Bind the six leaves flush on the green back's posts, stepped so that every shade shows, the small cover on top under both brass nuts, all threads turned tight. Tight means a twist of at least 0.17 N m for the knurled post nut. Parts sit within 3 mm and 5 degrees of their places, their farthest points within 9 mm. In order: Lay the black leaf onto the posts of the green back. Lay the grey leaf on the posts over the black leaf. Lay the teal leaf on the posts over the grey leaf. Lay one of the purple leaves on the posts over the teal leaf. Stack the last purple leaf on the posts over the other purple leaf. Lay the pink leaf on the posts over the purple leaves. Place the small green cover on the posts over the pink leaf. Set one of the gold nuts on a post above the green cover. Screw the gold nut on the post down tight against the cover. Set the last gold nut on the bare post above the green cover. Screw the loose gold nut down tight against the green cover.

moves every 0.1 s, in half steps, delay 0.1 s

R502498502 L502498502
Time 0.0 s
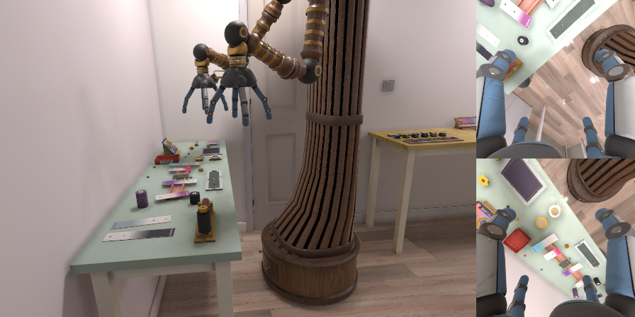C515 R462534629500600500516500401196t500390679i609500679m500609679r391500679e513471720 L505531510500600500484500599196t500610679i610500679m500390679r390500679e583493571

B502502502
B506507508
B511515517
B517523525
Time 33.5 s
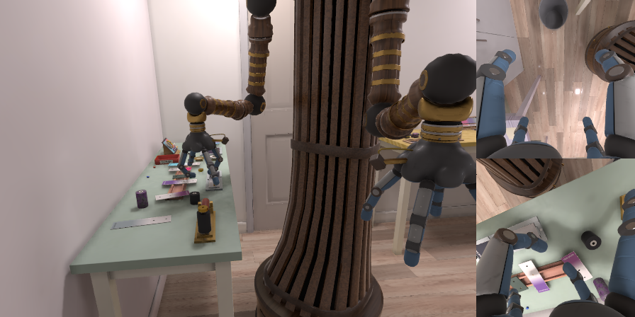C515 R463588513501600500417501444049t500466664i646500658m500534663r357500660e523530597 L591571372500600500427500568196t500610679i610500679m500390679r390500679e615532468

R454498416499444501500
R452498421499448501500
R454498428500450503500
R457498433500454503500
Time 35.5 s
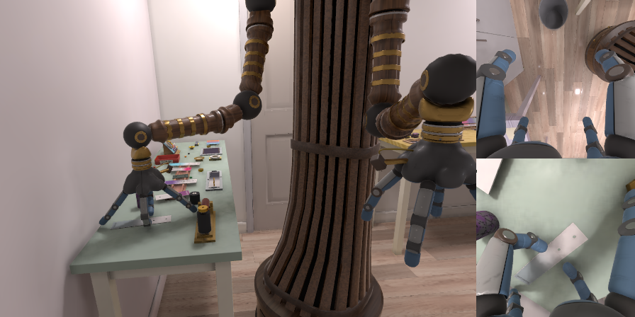C515 R427606462500600500518500402049t500466664i646500658m500534663r357500660e513521520 L591571372500600500427500568196t500610679i610500679m500390679r390500679e615532468

hold
R500500503
hold
R500502503t500505499m500495499r497500497
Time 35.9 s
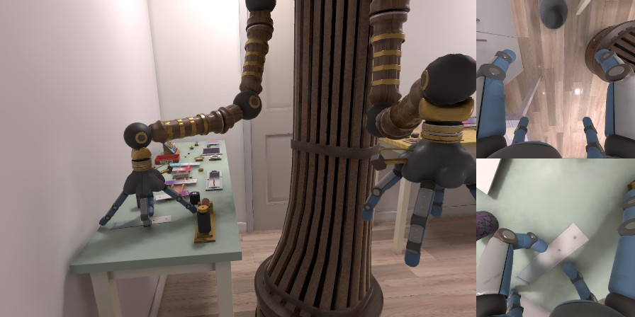C515 R427606463500600500518500402049t500466664i646500658m500534663r357500660e513521520 L591571372500600500427500568196t500610679i610500679m500390679r390500679e615532468

R500508503
R500510503m500495500
Rt500501500m500495500
hold
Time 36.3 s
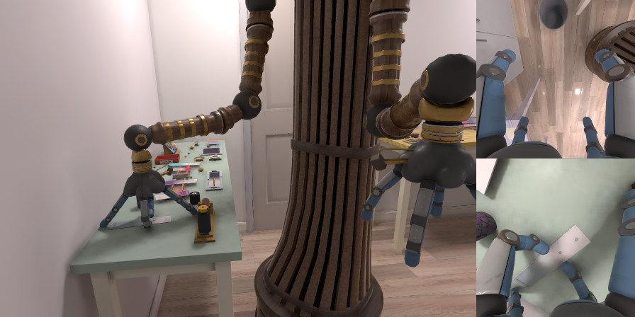C515 R427608463500600500518500402039t500470663i646500658m500529663r358500661e513521520 L591571372500600500427500568196t500610679i610500679m500390679r390500679e615532468

Rt500497500m500499499
Rt500499499i494500505m500497498r500500499
Ri492500506r503500502
R500500503t500503499i492500506m500496499r503500503
Rt500503499i492500506r503500502
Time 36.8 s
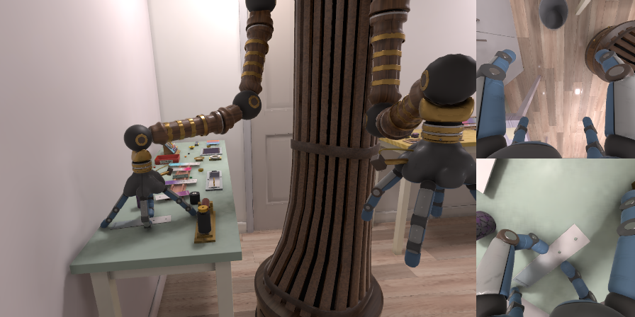C515 R427608463500600500518500402040t500469662i640500662m500528662r361500664e513521520 L591572372500600500427500568196t500610679i610500679m500390679r390500679e615532468

Ri493500505
R500498503t500502499r503500502
R500494503t500501499i493500505m500497498r506500504
R500488500
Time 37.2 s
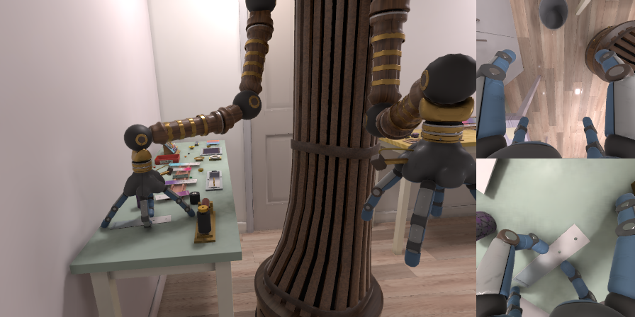C515 R427607463500600500518500402039t500469662i636500665m500528663r362500664e513521520 L591571372500600500427500568196t500610679i610500679m500390679r390500679e615532468

R500480500i496500503m500497499
R501468501i500500501m500498499
R501448504i502500499r499500500
R504434507500502500500t500501500r499500499
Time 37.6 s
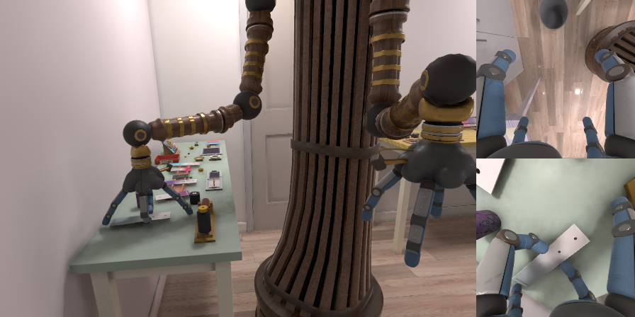C515 R427603462500600500518500402039t500469662i632500668m500527663r367500668e513522520 L591571372500600500427500568196t500610679i610500679m500390679r390500679e615532468

R510430518500510500500i503500497r498500499
R520440537500520500500i502500498r499500499e523510514
R534458560501534499500t500502499r498500499
R548476579501546499500i501500499r499500499
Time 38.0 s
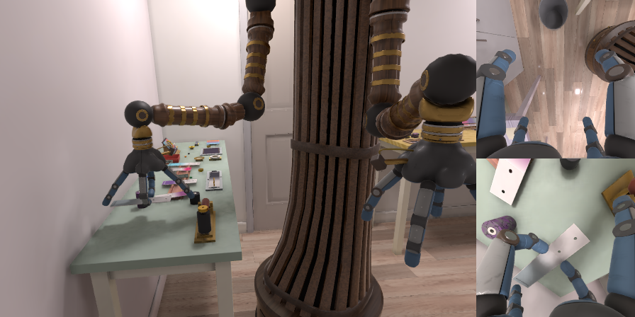C515 R430588468499600499507500400039t500468663i635500666m500527663r365500667e519525526 L591571372500600501427500568196t500610679i610500679m500390679r390500679e615532468

R555492595500554497500
R553500599500556497500r498500498
R549500592500552497500r499500499
R545500582500548497500
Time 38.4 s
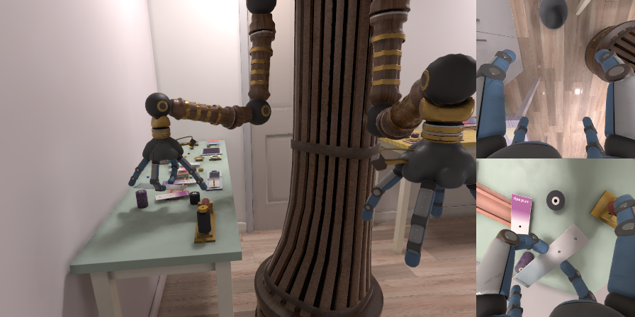C515 R441586487499600500467499406039t500469663i636500665m500527663r363500665e525533553 L591571372500600500427500568196t500610679i610500679m500390679r390500679e615532468

R542502579500546497500
R546502584500548497500e496500624
R550502591500550497500
R557502598500554497500
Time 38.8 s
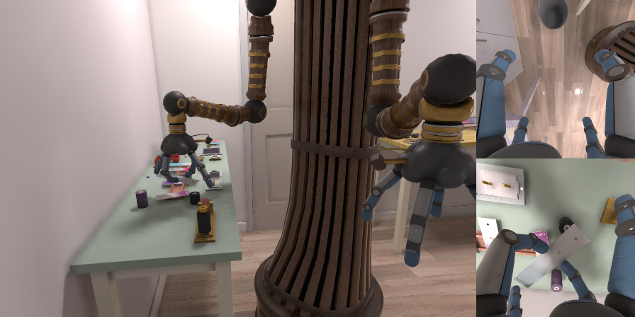C515 R451586505498600500435499424039t500469663i636500665m500527663r363500665e524533583 L591571372500600500427500568196t500610679i610500679m500390679r390500679e615532468

R560500604500560497500
R562506608497562497500
R563514606497562497500
R556526596500556497500
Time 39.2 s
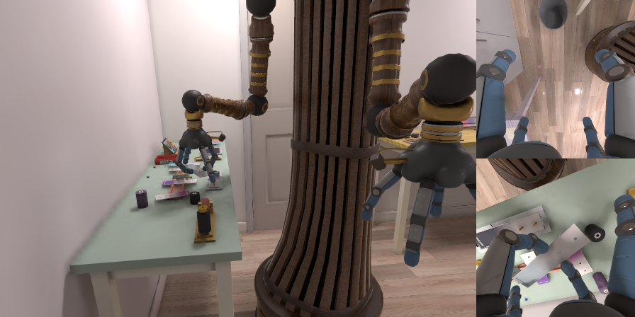C515 R464587528499600500408499460039t500469663i636500665m500527663r363500665e534526610 L591571372500600500427500568196t500610679i610500679m500390679r390500679e615532468

R548536582500548497500e556468565
R535542558500534497500e541476544
R522540534500520497500
R510530516
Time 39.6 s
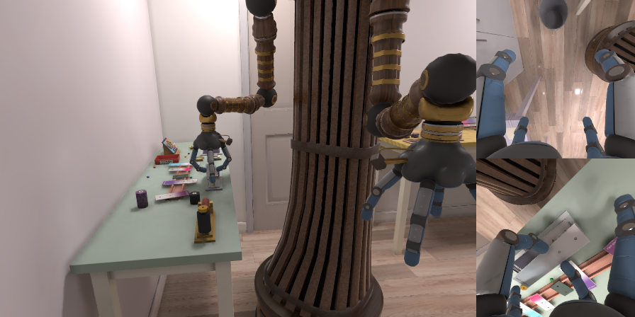C515 R473594542499600500401499490039t500469663i636500665m500528663r363500665e542521620 L591571372500600500427500568196t500610679i610500679m500390679r390500679e615532468

R503518506
R501508501500500500500
hold
hold
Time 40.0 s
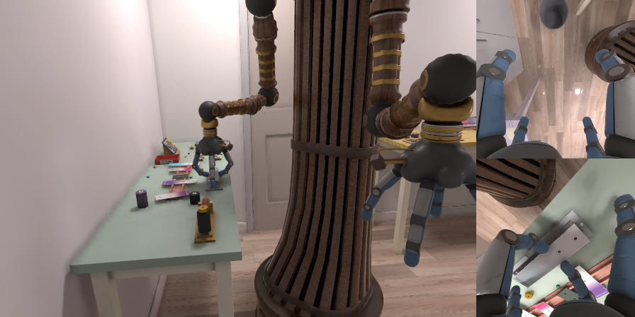C515 R474599544500600500400500494039t500469663i636500665m500528663r363500665e544520620 L591571372500600500427500568196t500610679i610500679m500390679r390500679e615532468

R501500501
R500502503501498501500
R500504503
R501504501i501500500
R503504500t500501499
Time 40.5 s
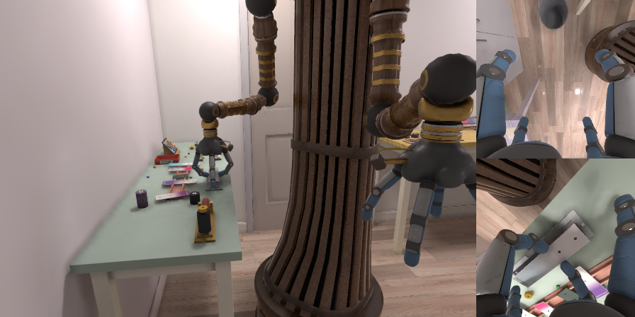C515 R474599544500600501400500493039t500469663i636500665m500528663r363500665e544520620 L591571372500600500427500568196t500610679i610500679m500390679r390500679e615532468

R503502500i501500500
R503506500r499500500
R501510501
R500510503i502500498
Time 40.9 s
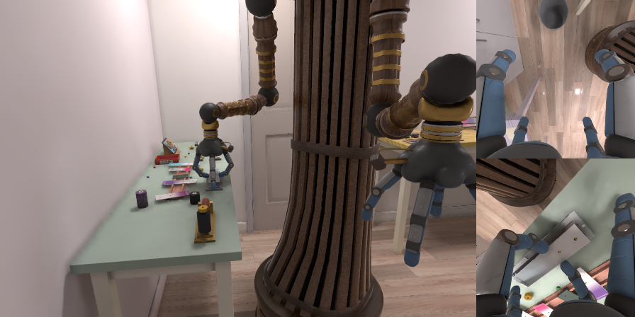C515 R474601544500600501400500493039t500469663i638500665m500528663r362500664e544520620 L591571372500600500427500568196t500610679i610500679m500390679r390500679e615532468

R500508503r497500497
R500506500
R501504499i499500501
R503502500r502500501
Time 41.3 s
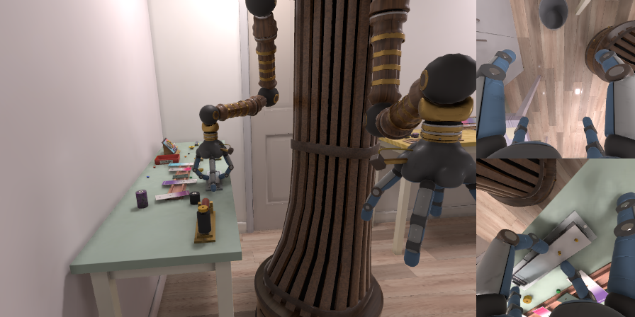C515 R474603544500600501400500493039t500469663i639500663m500527663r360500663e544521620 L591571372500600500427500568196t500610679i610500679m500390679r390500679e615532468

hold
R503502503
R501504504i501500499
R501506504500502500500
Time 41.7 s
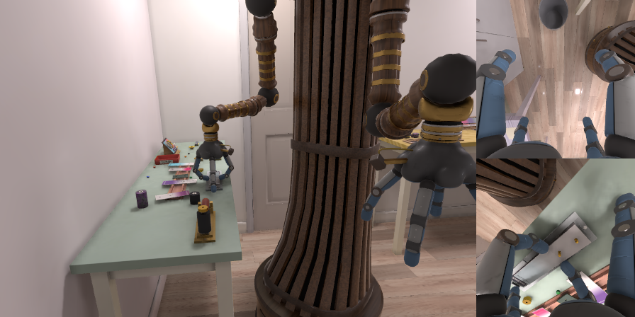C515 R474603544500600501400500493040t500469662i638500665m500528663r362500664e544520620 L591571372500600500427500568196t500610679i610500679m500390679r390500679e615532468

R501508501
R501510501500502500500i499500500m499498500
R501510501
hold
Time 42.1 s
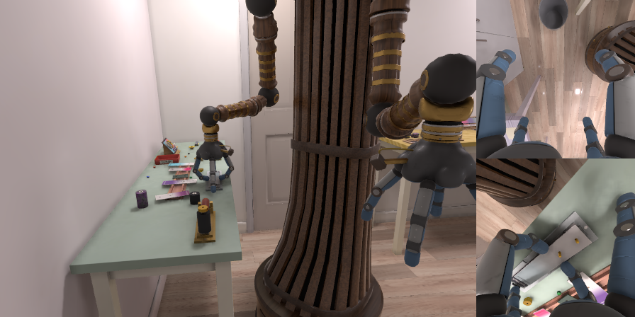C515 R474604544500600501400500494040t500469661i637500664m500528662r362500664e544521620 L591571372500600500427500568196t500610679i610500679m500390679r390500679e615532468

hold
Rm500499500
Rt500501500m500499500
Rt500499501m500501500
Rt500499502m500502501
Rt500498503m500502501
hold
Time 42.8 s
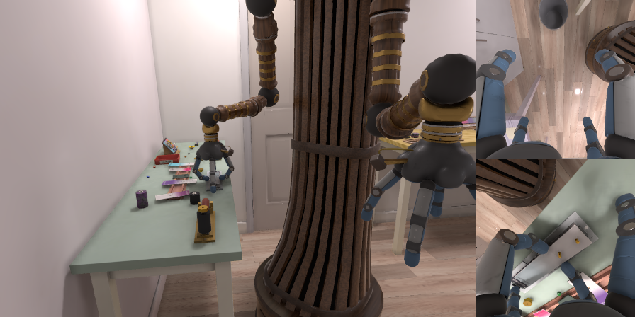C515 R474604544500600501400500494042t500468662i637500664m500529661r362500664e544521620 L591571372500600500427500568196t500610679i610500679m500390679r390500679e615532468

hold
hold
Rt500500499m500501500
hold
Rt500501497
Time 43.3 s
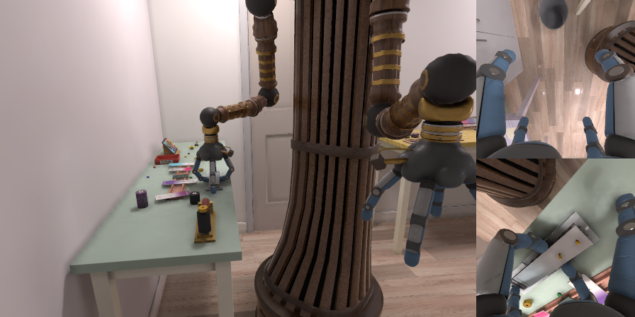C515 R474605544500600501400500494045t500466663i637500664m500531662r362500664e544521620 L591571372500600500427500568196t500610679i610500679m500390679r390500679e615532468

R499500501t500502496
R496500501t500501498m500499500
R496500501
R496500501
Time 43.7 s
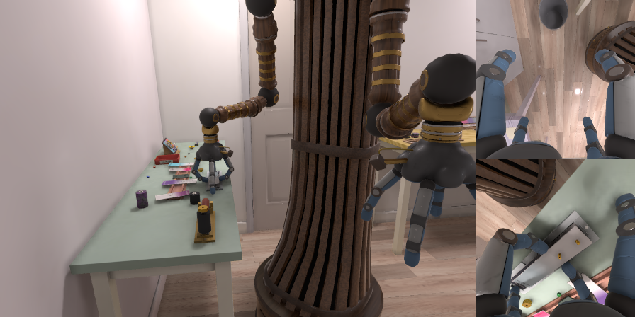C515 R474605544500600501400500494044t500467661i637500664m500530662r362500664e544521619 L591571372500600500427500568196t500610679i610500679m500390679r390500679e615532468

R496498501t500501499
R497498500
R497500500
Rt500501499
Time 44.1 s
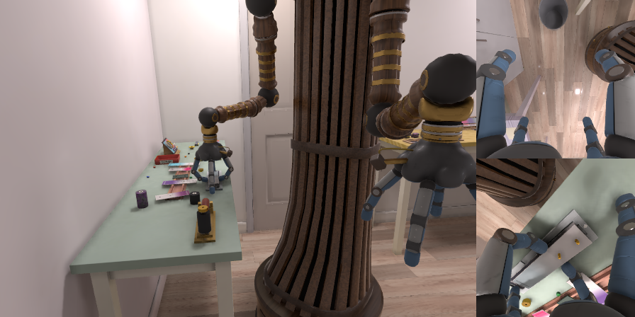C515 R473605544500600501400500494045t500466661i637500664m500530662r362500664e544521619 L591571372500600500427500568196t500610679i610500679m500390679r390500679e615532468

R501500501
R507500501t500501499
R507500501
hold
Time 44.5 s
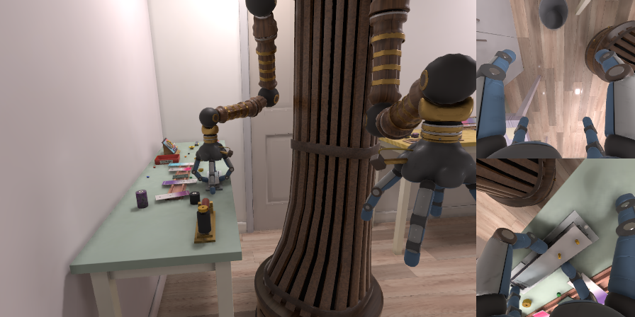C515 R474605544500600501400500494044t500466660i637500664m500530662r362500664e544521619 L591571372500600500427500568196t500610679i610500679m500390679r390500679e615532468

Rt500501503
hold
Rt500500503
Rt500500501
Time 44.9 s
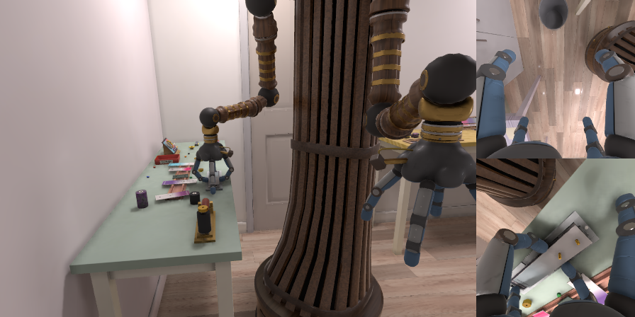C515 R474605544500600501400500494044t500467663i637500664m500530662r362500664e544521619 L591571372500600500427500568196t500610679i610500679m500390679r390500679e615532468

hold
hold
R507498501
R510498501
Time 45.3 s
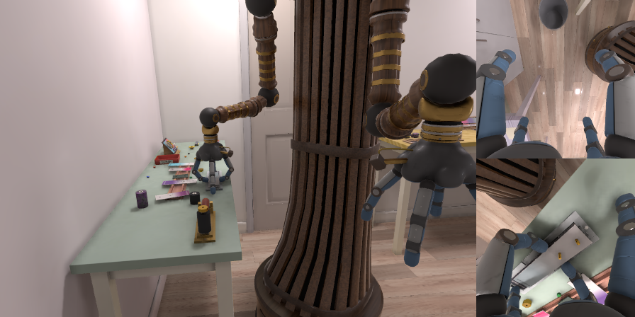C515 R474605544500600501400500494044t500466664i637500664m500530662r362500664e544521619 L591571372500600500427500568196t500610679i610500679m500390679r390500679e615532468

R508500503
R507500501t500501500
Rt500502498
R504500501
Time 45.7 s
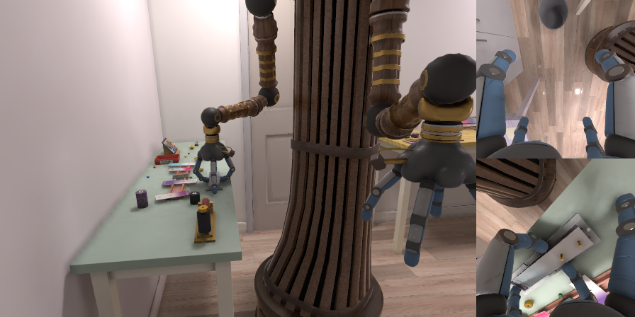C515 R475605544500600501400500494046t500467664i637500664m500532663r362500664e545520620 L591571372500600500427500568196t500610679i610500679m500390679r390500679e615532468

hold
Rm500497499
R499498501m500497498
R494498500m500496498
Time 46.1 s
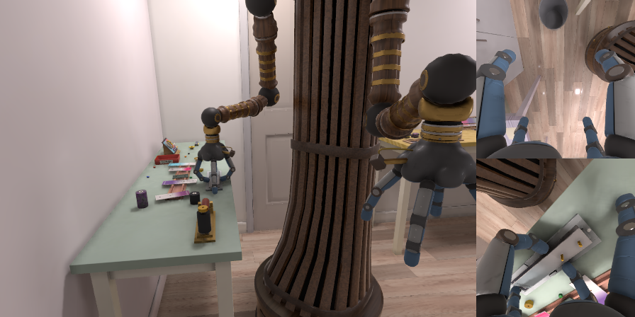C515 R475605544500600501400500494044t500468662i637500664m500532662r362500664e545520620 L591571372500600500427500568196t500610679i610500679m500390679r390500679e615532468

R494500500
hold
Rm500500499
Rm500500499
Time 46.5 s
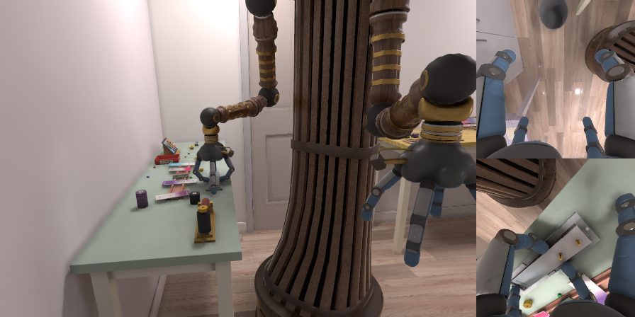C515 R475605544500600501400500494042t500468662i637500664m500529661r362500664e545521619 L591571372500600500427500568196t500610679i610500679m500390679r390500679e615532468

Rm500501500
R503496503
R504494501
R504494501
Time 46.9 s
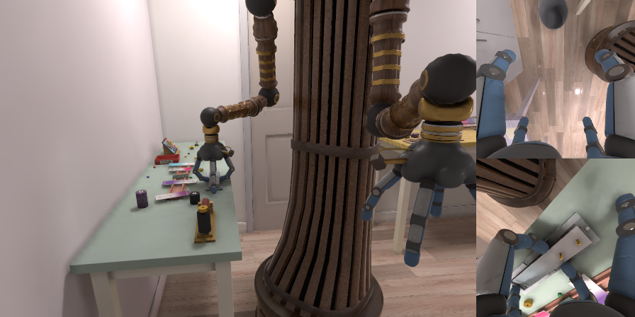C515 R475604544500600501400500494043t500468662i637500664m500530661r362500664e545520620 L591571372500600500427500568196t500610679i610500679m500390679r390500679e615532468

R504494501
R504496501m500499500
Rm500499500
Rm500498500
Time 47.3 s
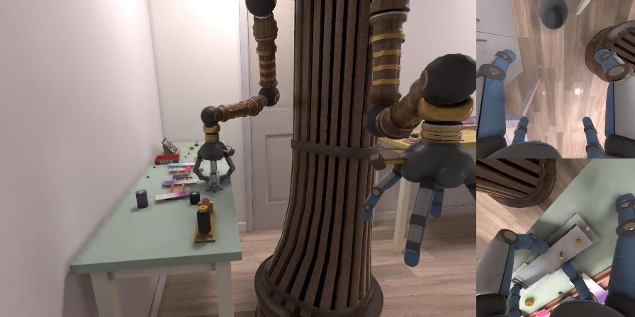C515 R475604544500600501400500494044t500468662i637500664m500532662r362500664e545520620 L591571372500600500427500568196t500610679i610500679m500390679r390500679e615532468

hold
Rt500499502m500499499
R499500501t500498503
R494500500
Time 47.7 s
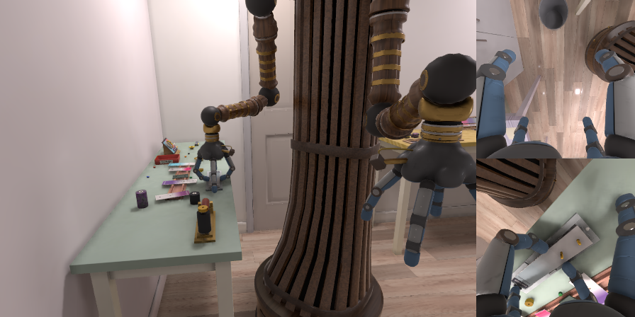C515 R475604544500600501400500494045t500467663i637500664m500531662r362500664e545520620 L591571372500600500427500568196t500610679i610500679m500390679r390500679e615532468

Rm500501500r499500500
Rt500499501i505500497m500504504r496500497
Ri507500495r494500495
Rt500498501i506500495m500503503r494500495
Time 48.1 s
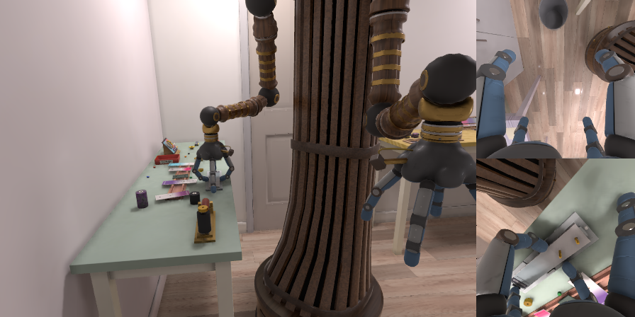C515 R475604544500600501400500494049t500466665i642500661m500534665r359500662e545521620 L591571372500600500427500568196t500610679i610500679m500390679r390500679e615532468

Ri503500497m500502501
Ri505500496
R499498501t500501498i505500496m500499498r499500499
R493498501e492500500
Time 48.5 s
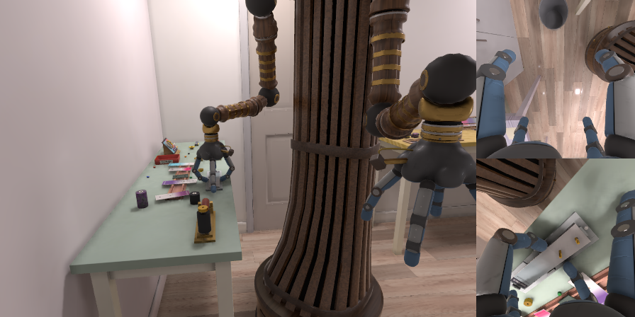C515 R474604544500600501400500494052t500465666i644500659m500536666r355500658e545521620 L591571372500600500427500568196t500610679i610500679m500390679r390500679e615532468

R487498501499500499500
R487500501
R490502501
R494504503
